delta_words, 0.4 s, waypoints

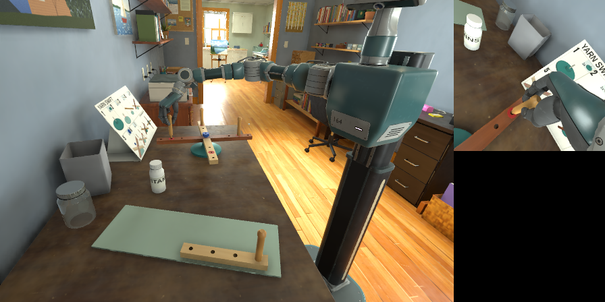R -256 372 1009, 1 100 -5, -78 -2 -62, 10, tips 15 35 124, 24 59 125, 5 61 125, -11 43 56, -22 42 51. Base. Camera 1318, 1 46 89, 100 -3 0

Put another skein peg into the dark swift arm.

R down 3 away 2 tipaway 0 close 10t500512496i499495498m500494497r500500500l501499501 B500500500
